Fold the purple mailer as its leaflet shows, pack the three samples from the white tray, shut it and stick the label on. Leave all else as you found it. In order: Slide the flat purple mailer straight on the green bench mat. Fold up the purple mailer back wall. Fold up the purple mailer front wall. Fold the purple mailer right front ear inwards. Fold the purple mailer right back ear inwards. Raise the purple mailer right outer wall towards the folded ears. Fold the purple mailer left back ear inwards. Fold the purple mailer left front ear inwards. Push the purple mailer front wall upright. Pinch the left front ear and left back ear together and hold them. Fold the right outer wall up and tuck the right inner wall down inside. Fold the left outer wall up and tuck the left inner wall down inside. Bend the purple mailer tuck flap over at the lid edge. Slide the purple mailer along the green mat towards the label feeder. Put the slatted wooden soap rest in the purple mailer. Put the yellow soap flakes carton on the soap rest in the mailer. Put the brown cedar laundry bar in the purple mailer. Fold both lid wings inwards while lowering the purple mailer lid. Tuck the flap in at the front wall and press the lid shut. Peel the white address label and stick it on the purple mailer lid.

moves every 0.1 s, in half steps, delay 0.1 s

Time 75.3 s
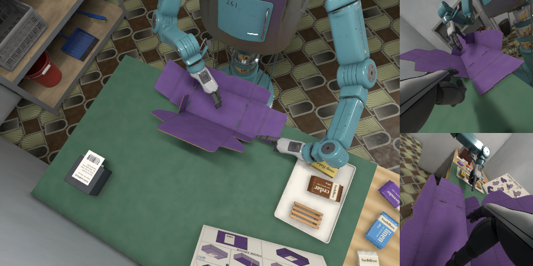C571 R490729363500600501555501416096t515488623i522606624m504607626e444710437 L555740305491599504593510465000t526416587i527356597m506460564e610690356

R498566502 L462542476497502495500
R500548500 L459524514
R502534500 L480504541500500502500
R500526502e510506514 L506490554502498509500
R500522502 L511486561504498513500
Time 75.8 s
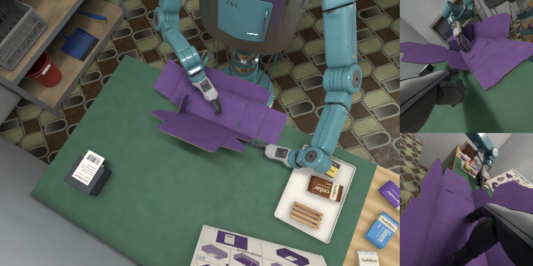C571 R490743362500600500555500416096t515488623i522606624m504606625e446713444 L547746305491600504593509464000t526416587i527356597m506460564e599691353

R500528502 L498488563506500513500i501501500
R498528502 L481492557506502511500
R497526504 L468494551504502509500i502500499
L457496545503500507500i503498498
Rm500503501 L448498537i503500500
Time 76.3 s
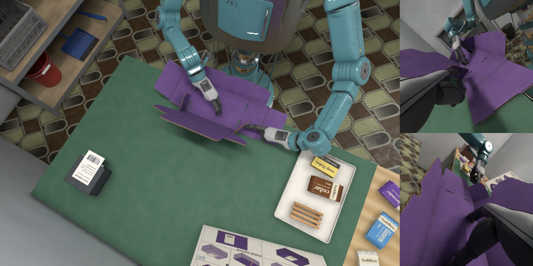C571 R491744362501600497555497416096t515486623i522606624m504605624e447714446 L543743321482598507592520465000t526416587i527358597m506460564e610697363

Rt500502501 L441502523i502502503
Rm500504502 L437508510500502500500i500503504
Rt500503501 L438516494500506500500i497503505
L442522483500510500500i495500501
L452524476500510500500i494497497
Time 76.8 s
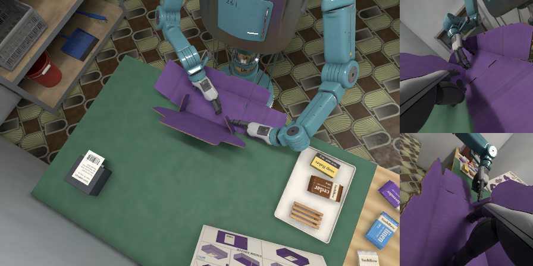C571 R490743362501600496554497416096t515487623i522606624m504605625e447714446 L528745324481598508590521463000t526416587i527360601m506460564e603701364

Rm499505501 L464524477500508500500i496494492
L479516484
Li502495493
Rt501503501m499506500 Li506495493
Li509496493
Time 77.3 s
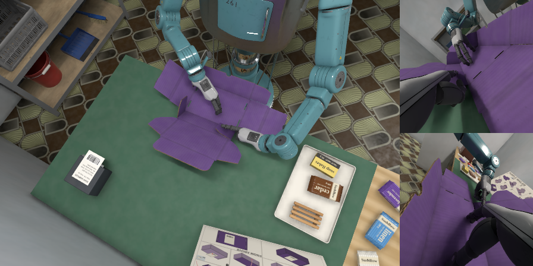C571 R490743362501600496555496416096t515487623i522606624m504605626e447714446 L521749321481598509588521458000t526416587i524355596m506460564e591699359

L501502496i509496493
Rm499506500 Li505496493
Rm499506500 Li500495493
L502500498500498500500i493495492
Rt501503501m499507500 L517490509500494500500i487496494
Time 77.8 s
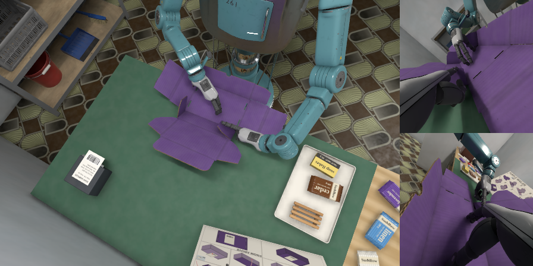C571 R490743362501600497555497416096t515488623i522606624m504605625e447714446 L521749321481598509589521458000t526416587i533350588m506460564e591699359

L535480519500490500500i486502503
L559474522500490500500i487511513
L576474517502492500500i495511515
L584474508i505508510
Rm499508500 L582478496500500498500i510501502
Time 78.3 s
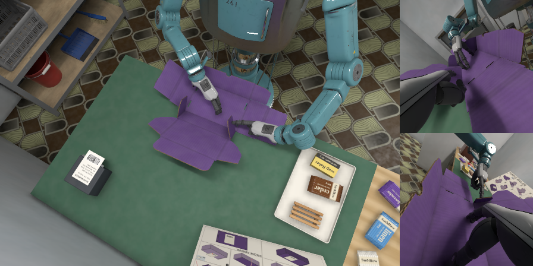C571 R490743362501600497555497416096t515488623i522606624m504606625e447714446 L535743326480598507591521465000t526416587i516358597m506460564e607701365

L558488464499502494500i509499499
L529498432498500489500i505498497
Rt501503501 L506504428498500489500
Rm500507499 L497508440496500489500
L496506467
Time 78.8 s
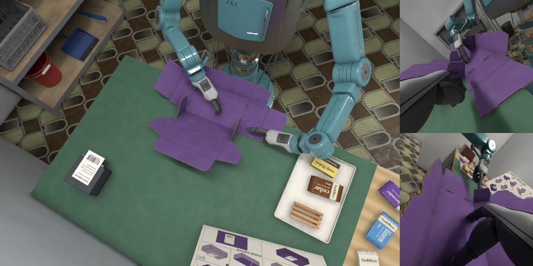C571 R490743362501600497555497416096t515488623i522606624m504606625e447714446 L546741314487599505592515465000t526416587i527357597m506460564e609695361

L499502485
hold
Rm500503501 L498502498
Rm500500501 L497504495
Rt501504501m500499502 L484508479499500496500
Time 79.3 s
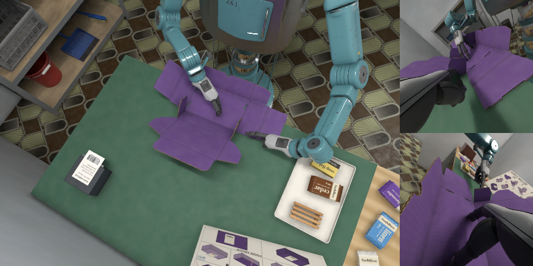C571 R490744362500600498555498416096t515487623i522606624m504612624e447714445 L546741311489599504593512465000t526416587i527357597m506460564e606694358

Rm500498502 L465514461498500491500
Rm500497502 L440518452496500487500
Rm500496502 L425516455495500485500
Rm500495502 L432500491496500491500
Rt501505502m500494502 L452486529498500500500
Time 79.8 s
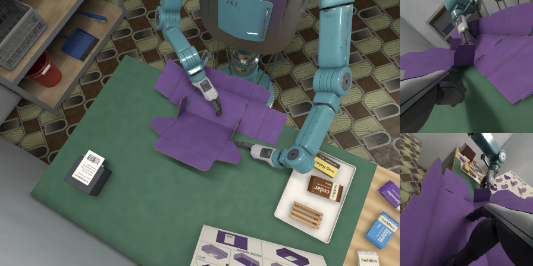C571 R490744362501600497555497416096t515486622i522606624m504611625e447714445 L533744302498600502593503464000t526416587i527357597m506460564e590689351

Rt500506502m499493502 L484478550501500506500
Rt500507502m499493502 L507476550504500511500i499499500
Rm500492502 L512486543504500509500i501498499
Rt501508502 L509496526503500505500i503497498
Rm501491503 L510506490500500498500i505495494
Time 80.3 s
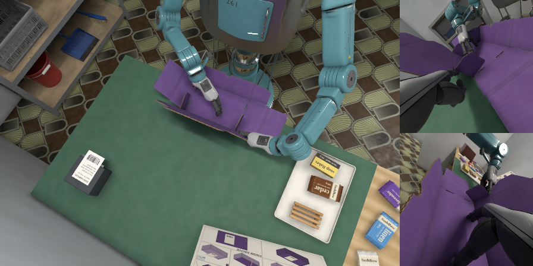C571 R491744362501600497555497416096t515486622i522606624m503610624e447714445 L531740313492600503593508465000t526416587i525359599m506460564e597695356

Rt501509502m501490503 L520512459499500494500i505494492
Rt501510503m501489503 L552510453i501497496
Rm501488503 L585506470498498498500i498501501
Rt501511503m500487503 L598504511500494502500i497503504
Rt501512503m500486503 L590504552501492506500e609512556
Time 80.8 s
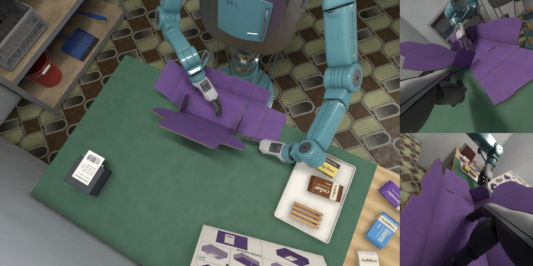C571 R490744362501600497555497416096t516487623i522606624m504610625e447714445 L544741307495600502594506466000t526416587i528355595m506460564e600692354

L583506575503490507500
Rt501513503m501485503 L580506581503488507500
Rt501512503m501484503 L578506582503488507500
L573506585503490505500
Rt501511503m501483503 L562510591504490503500
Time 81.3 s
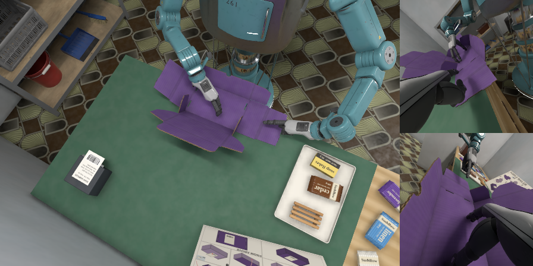C571 R491744362501600497555497416096t515487623i522606624m504610625e447714445 L566742327488599502596512476000t526416587i527356597m506460564e629693373

Rt500511502m501482503 L550516597502490500500
Rt500510502m501481503 L543520602502492498500
L533522602503492496500
Rt500509502m501480502 L511518590501490494500
Rt500508501 L487510569501490494500
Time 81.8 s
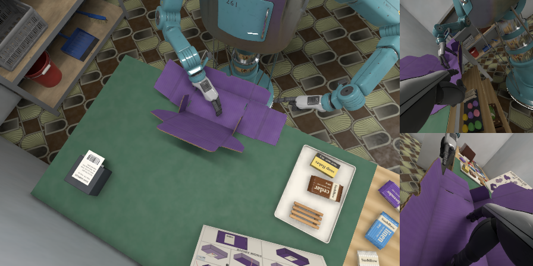C571 R491744362501600497555497416096t515487622i522606624m504609625e447714445 L578746353489599501598511484000t526416587i527356597m506460564e648682395

Rt500506501m501480502 L468500530500490498500
Rt500505500 L458496494502492502500
Rt500504501 L455494467503496507500
Rt500504501m500485503 L456492453502502511500
L450494454502506513500i499500499
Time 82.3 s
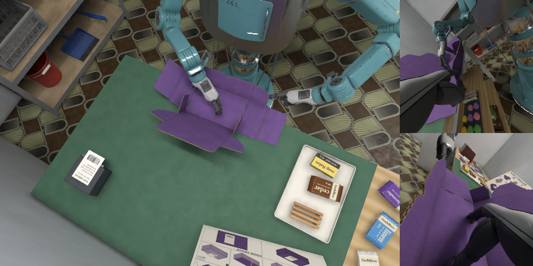C571 R491743362501600497555497416096t515488622i522606624m504603625e447714445 L569745355488599501599512491000t526416587i527357597m506460564e648684398

Rm500488503 L442496462502510511500i499498496
L436496473502512509500i498497494
Rm501490502 L434498485501514506500i498496495
L433500499499518504500
Rm501491502 L435502512500522502500i499502504
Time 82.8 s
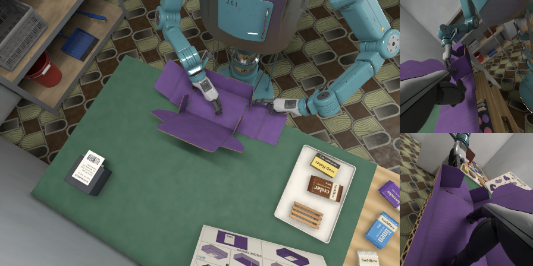C571 R491743362501600496555496416096t515488622i522606624m504603626e447714445 L553744348480598504596521480000t526416587i525355594m506460564e637694387

Rm500492502 L440508527500522500500i501505507
L448516537500520500500i503505507
Rm500493502 L465522542500516500500i505505506
Rm500494502 L482524539500512500500i505502502
L493516525i504498497
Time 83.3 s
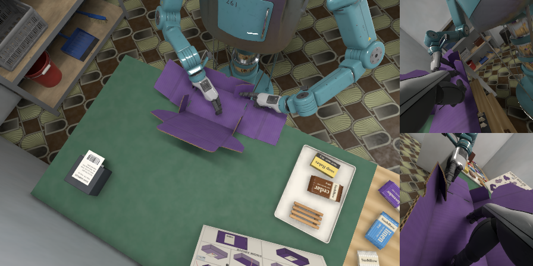C571 R491743362501600497555497416096t515489622i522606624m504603626e447714445 L540747357481598508591521463000t526416587i528360601m506460564e626701383

Rm500495502 Li501495493
Li499495493
Rm500496502 Li496495493
Li494496494
Rm500497501 Li495498498
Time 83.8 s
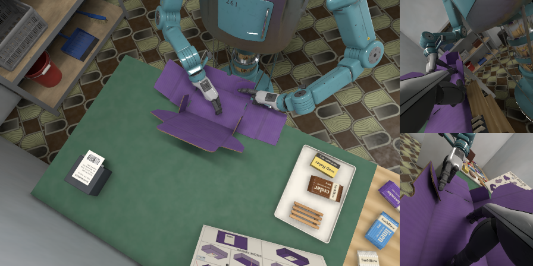C571 R491743362501600497555497416096t515489623i522606624m504604626e447714445 L540749359481598508590521462000t526416587i526354593m506460564e626702384

Rt501503500 Li498502503
Rm500498501 L501500494i502506508
L504492480500496498500i507507510
Rt501503501m500498502 L513482464500490498500i510507509
L530476451500484500500i510507507
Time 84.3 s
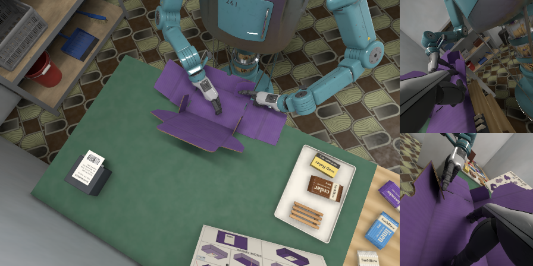C571 R490743362501600497555497416096t515490622i522606624m504605625e447714445 L540747357481598508591521464000t526416587i527358599m506460564e626702383

Rm500499502 L547476446500480500500i506503503
L556478444500478500500i499495494
Rm499500501 L559482450500480500500i494494494
L561496489499492496500i494494493
Rm499501501 L563508535500506492500i496494493
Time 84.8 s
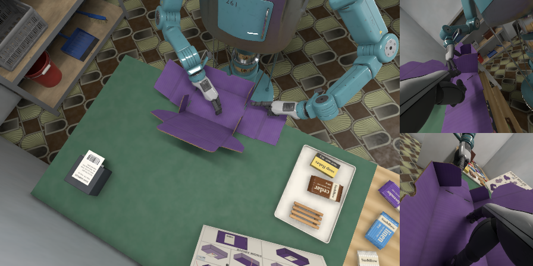C571 R491743362501600497555497416096t515490622i522606624m504604626e447714445 L554741344480598504596520480000t526416587i530360602m506460564e634695383

L550516569500506492500e550468548
L533520584498498491500
Rm500502501 L507520589498492491500
L486514583500490492500
Rt502503500 L465500554501490496500
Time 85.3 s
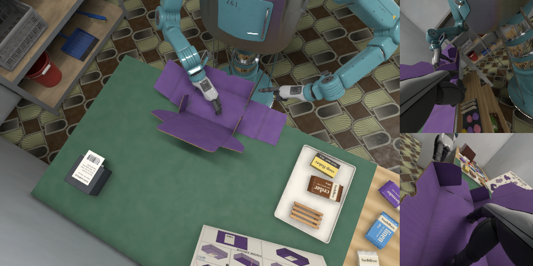C571 R491743362501600497555497416096t515490623i522606624m504605625e447714445 L562746364488599502597513480000t526416587i527356597m506460564e646687395

Rm500502501 L451486519502494502500
Rm499502501 L458478486501496504500
Rt502502501m499502501 L473480470503498507500
L482484466503500507500i500495493
Rm499503501 L486490469501500506500
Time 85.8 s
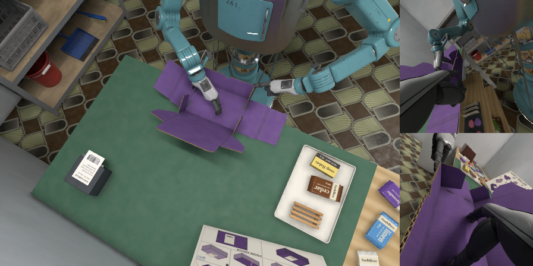C571 R490743362501600497555497416096t515490622i522606624m504605625e447714445 L553742365485599503598515485000t526416587i527356597m506460564e643690396

L490494478i499495493
Li499496493
Li498496493
Rm499504500 Li498496493
Li498496493
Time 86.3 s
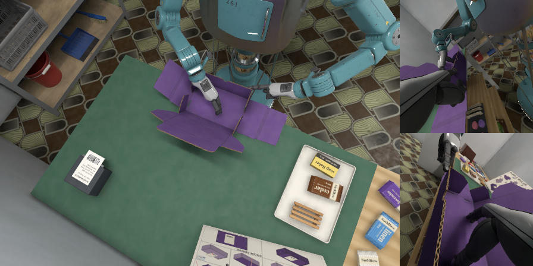C571 R490743362501600497555497416096t515490623i522606624m504605625e447714445 L552740362483599502597517485000t526416587i527351590m506460564e642692393

Rm499505500
L499502496
Rt503502500 Li500499498
L499502496i501500500
Rm499505501 Li502501502
Li502502503
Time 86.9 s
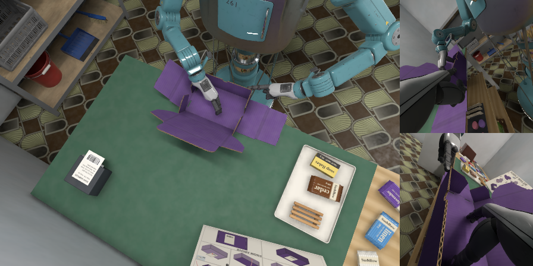C571 R490743362500600498555498417096t515491622i522606624m504606625e447714445 L552740362483599502597517485000t526416587i527350589m506460564e641692393

Li501503504
Li499504506
Li497506507
Rm499505500 Li495507508
Li494505505
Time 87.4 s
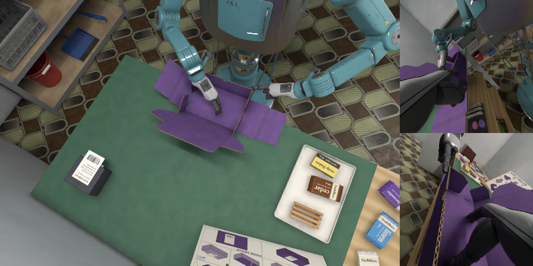C571 R490743362501600497555497417096t515491622i522606624m504606625e447714445 L552741362483599502597517485000t526416587i528356597m506460564e641692393

Rm499506500 Li494504503
Li495501500
L504502499t495519520i492526518m501498509
L518508510502500500500t489566537i493567525
L540510514502500502500t489574534i494566522m500498507e527476530
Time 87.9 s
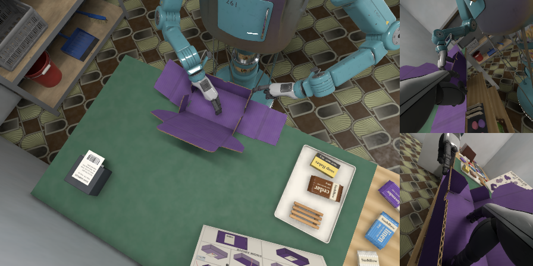C571 R490743362501600497555498417096t516491622i522606624m504606625e447714445 L552741362483599502597517485000t524425599i519374611m506459569e642692393

L563498490502498509500t493568517i497523509m500498504e533462529
L568482462508496514500t497543501i499484499e529462518
L543472457518490512500i500475497m500499501
L511470465529484510500t500511498
L489470471533480508500
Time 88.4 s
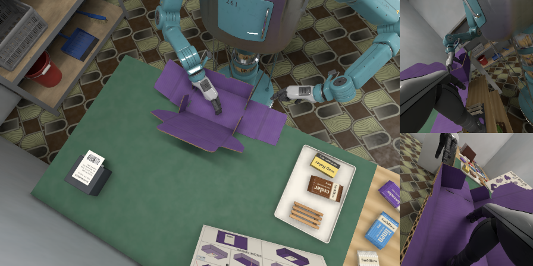C571 R490743362501600497555497417096t515491622i522606624m504606625e447714445 L565737358474596510596527492064t515508624i515400625m507457574e648684398

L480470478533478508500
L478472479533478508500
L478472479533478508500
L478472479533478508500
Rm498506500 L478474479531478508500
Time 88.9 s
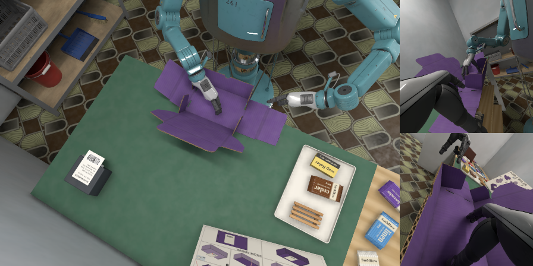C571 R490743362501600497555497417096t516491622i522606624m504606625e447714445 L559728353463587532593532520069t515511624i515397624m506457574e646686393

L478474479531480508500
Rm498507500 L477476481533480510500
L475480481533478510500
L473484481531478510500
L471488480531478510500
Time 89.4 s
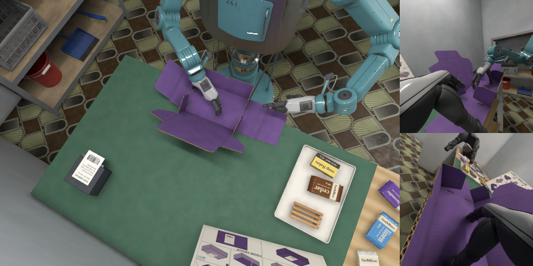C571 R490743362500600498555498417096t515491622i522606624m504608625e447714445 L553721350448571547583530546069t515511623i515397624m506457574e643689391

Rm499503500 L469494480530478512500
Rm500501500 L467496481530476514500
Rt503502501m499500500 L467498483530476514500
Rm500499500 L467500483530478512500
Rm500498501 L465500483528478512500
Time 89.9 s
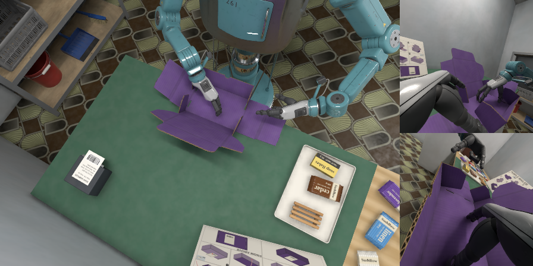C571 R490743362500600498555498416096t516490622i522606624m503611624e447714445 L544718345431550552568522570069t515511623i515397624m506457574e639694391

Rm500498501 L465500483528476514500
Rm500497502 L464498485530476514500e487516506
L464500485530478514500
Rm500496502 L460500486528478514500
Rm500495502 L449506488527480517500
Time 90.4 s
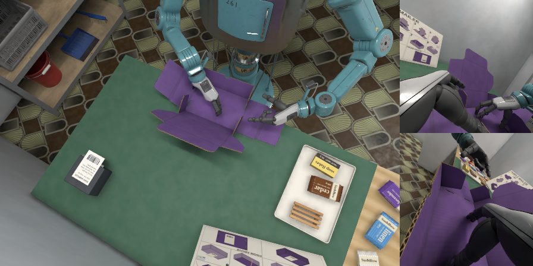C571 R490743362500600498555498416096t516490622i522606624m504610624e447714445 L533717341416527547550508586069t515511623i515397624m506457574e634699392

L440512493524486521500
Rm501494502 L440516494519492520500
Rm501493502 L448516496511498516500
L470510498504500509500
Rt502503500m500492502 L490504500
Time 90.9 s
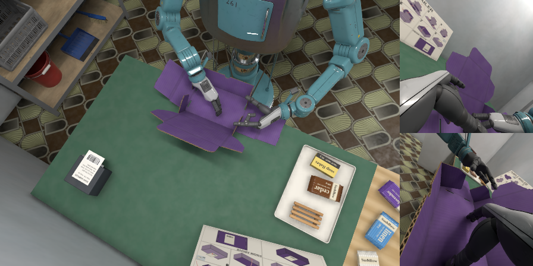C571 R490743362500600498555498416096t516489622i522606624m504610624e447714445 L519719340410505542543500591069t515511623i515397624m506457574e621710394

hold
Rm500491503
Rm501490503
hold
Rt501503501m501489503
Rm500488503
L498502498
Rm501488502
Rm501487502
hold
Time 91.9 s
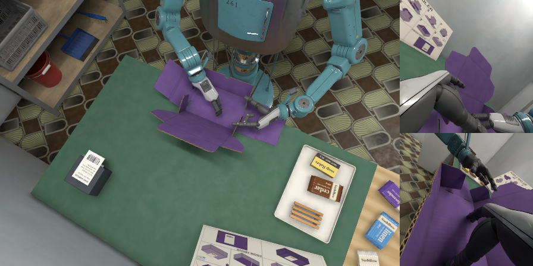C571 R491743362501600497555498416096t516488622i522606624m504609625e447714445 L519719340410505542542500591069t515511623i515397624m506457574e620710395

hold
Rm501486502
hold
hold
Rt501504501m501485503
hold
Rt500504501m501484503
hold
hold
Rm501484502
hold
Rm501483502
hold
hold
Rm501483502
hold
Rt500504500m501485503
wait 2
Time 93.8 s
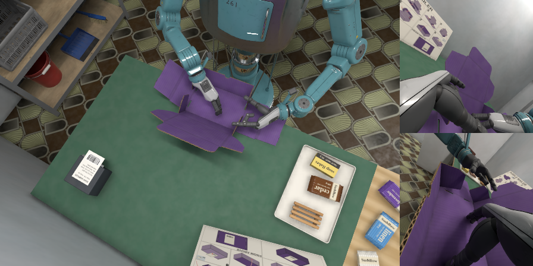C571 R491743362501600497554497416096t516489622i522606624m504603625e447714445 L519719340410505542542500591069t515511623i515397624m506457574e620710395

Rt499504501m501488503
Rm502489503
hold
Rm502491502
hold
Rm501492501
Rm501493501
Rt499504500
Rm501494502
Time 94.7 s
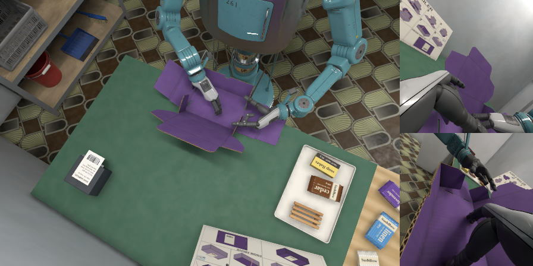C571 R490743362501600497554497416096t516489622i522606624m504604625e447714445 L519719340410505542542500591069t515511623i515397624m506457574e620710395

hold
Rm501494502
Rm501494502
Rm501495502
hold
hold
Rm501496502
hold
hold
Rm501497502
hold
hold
Rm501498502
hold
hold
Rm501499501
hold
hold
Rm501499501
Rm501500501
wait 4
Rm501501502 L488510488505500505500
L478520477513500509500
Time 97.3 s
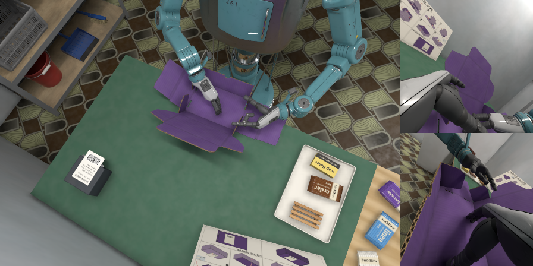C571 R490743362501600497554497416096t516490622i522606624m504605625e447714445 L519719340410505542542500591069t515511623i515397624m506457574e620710395

L481524482522500502500
L494522497526500493500
L509512516520500492500
Rm501502501 L516506534
L518504542504500499500
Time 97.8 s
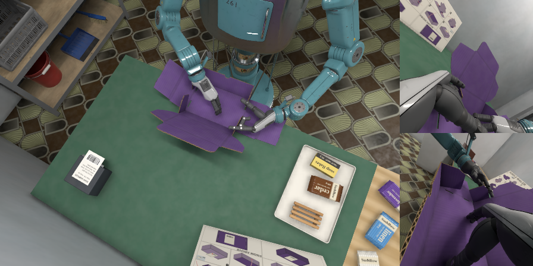C571 R490743362501600497554497416096t516490622i522606624m504605626e447714446 L516723339409499542542485589069t515511623i515396624m506457574e618711393

L519506540
Rm501502500 L519508536504500499500i499500500e530488526
L518508534
L512512523493500503500i499500500
Rm501503501 L504514509482500509500
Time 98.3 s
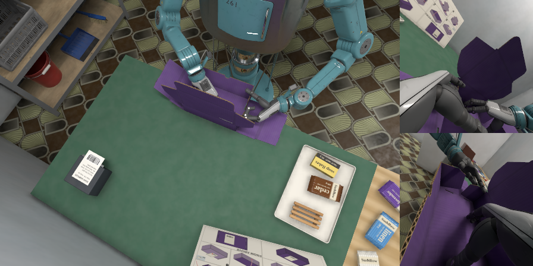C571 R490743362501600497554498416096t516491622i522606624m504606625e447714445 L521724350409498542542482589069t515511624i516396624m506457574e625708400

L499512496480500510500
L496510489482500509500i499501500
L493508482487500506500t497500500i499501500
R499526504 L492506480491500504500t495500500
R499514504 L490506480493500503500t493500500
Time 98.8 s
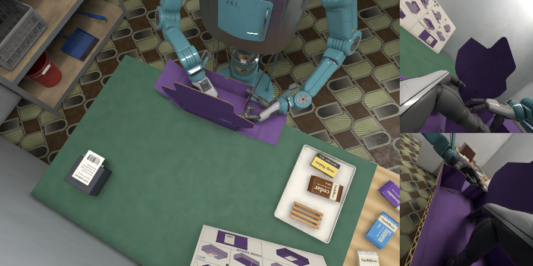C571 R490743362500600497554498416096t516491622i522606624m504606625e447714445 L521726350409498542542499591069t520511624i515397625m506457574e618713406

R499496506 L492506480t492500500
R499472504506498501500t500500501 L494506487498500500500i498498499
R498446502502498500500t500497501 Lt493500500
R495440503500496500500t500496501m499498500
R495450503500494498500m499498499
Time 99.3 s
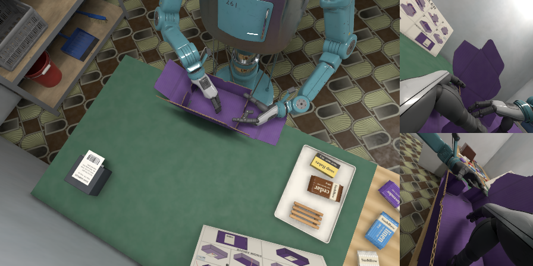C571 R490738363500600499555499416096t515491623i522606624m505609626e446713443 L520726346410498543543503590068t516510624i517397624m506457574e615715404

R498470502500494498500 Li497499499
R498490500 Lt495501499i497500499
R498500500500500500500 Li496501499
Lt495502499i496502500
Li497503501
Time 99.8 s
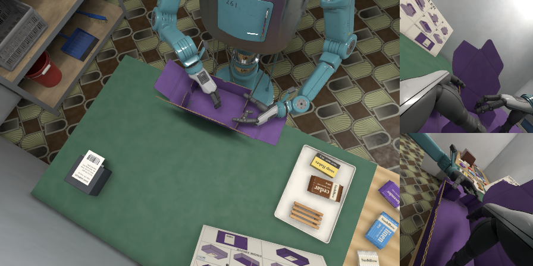C571 R489730364501600499558498418096t515488623i522606624m504607625e444711441 L519726346410498543543503590066t515509624i516398624m506457574e615715404

Lt496503499i497504501
Li497505501
hold
Li498503500
Li498502500
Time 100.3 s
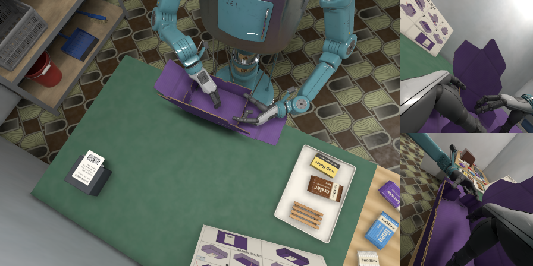C571 R489730364501600499557498418096t515488623i522606624m504607625e444711441 L519726346410498543543503590065t515511624i515404626m506457574e615715404

hold
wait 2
Li499500500
hold
Lt496502498
hold
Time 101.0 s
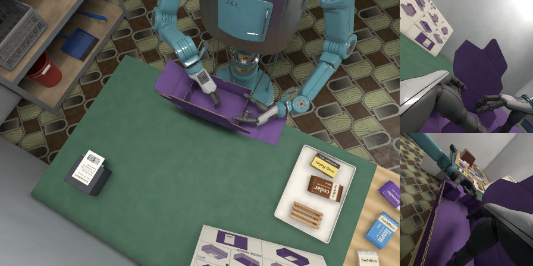C571 R489731364501600499557498418096t515488623i522606624m504607625e444711441 L519726346410498543542503590064t515510624i515406626m506457574e615715404

hold
hold
Lt495501499
Lt494499500
Lt494498500
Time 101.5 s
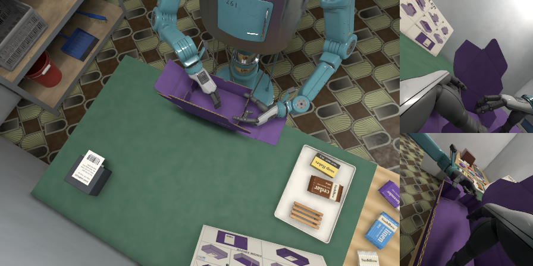C571 R489731364501600499557498418096t515488623i522606624m504607625e444711441 L519726346410498543543503590063t517510623i515406626m506457574e615715404

Lt494498500
Lt495498500
Lt495498500i499499500
Lt495498500
hold
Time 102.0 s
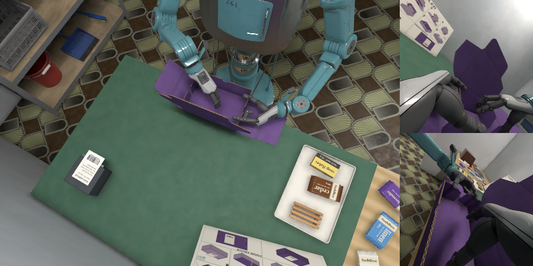C571 R489731364501600499557498418096t515488623i522606624m504607625e444711441 L520726346410498543543503590059t516505624i516406627m506457574e615715404

hold
L500506500i498499499
hold
Li498498499
Lt496501499
hold
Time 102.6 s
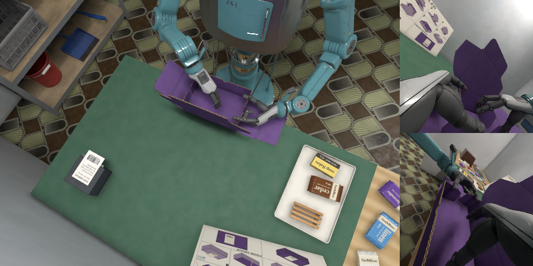C571 R489731364501600499557498418096t515488623i522606624m504607625e444711441 L520726346410498543543503590058t515504624i516405626m506457574e615715404

hold
Li498500500
hold
Lt497502500
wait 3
Lt497501499
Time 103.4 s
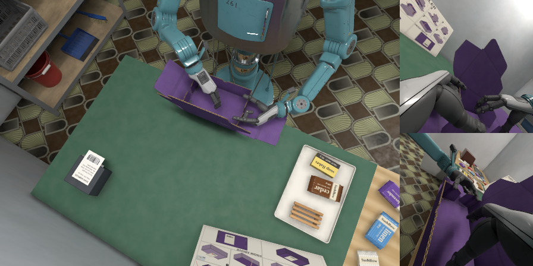C571 R489731364501600499557498418096t515488623i522606624m504607625e444711441 L520726346410498543543503590058t516504624i516405626m506457574e615715404

hold
hold
Lt497500500
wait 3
Lt497501499
R498488500t500505501i500495501m500494500 Lt498501499
R495466503498498500500t500510501i500489501m500488500
R486440510496494497500t500512501i500488501m500487500 Lt497501500
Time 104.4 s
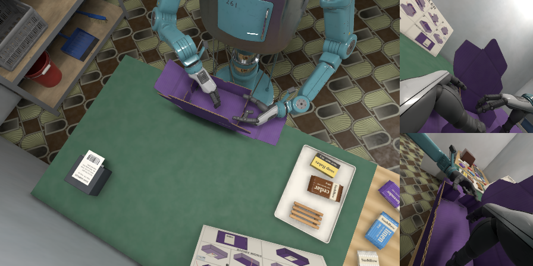C571 R489729364501600499557498418096t515491624i521602625m504603625e443711441 L520726346410498543543503590058t516504624i516405626m506457574e615715404

R470422519493490495500t500513500i500488500m500488500 Lt497501500
R447428531491488492500t500511500i500488500m500488500 Li498499499
R422454546492486490500t500503500i500498500m500498500
R406476553490484490500t501516500i499490500m500494500e441480586
R402484556490484490500t500504500i500497500e447478596
